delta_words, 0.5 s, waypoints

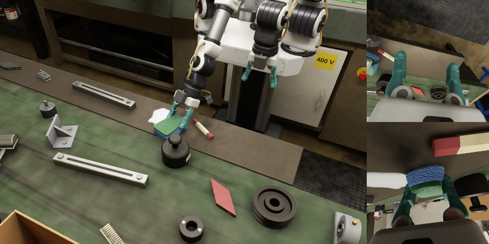R -24 602 702, -42 81 -41, 70 0 -71, 42. L 224 471 734, 0 100 0, 89 0 -46, 72. Camera 630, 0 65 76, 100 0 0

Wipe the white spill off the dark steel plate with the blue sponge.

R left 35 down 4 away 34 close 1 L right 0 tipaway 0
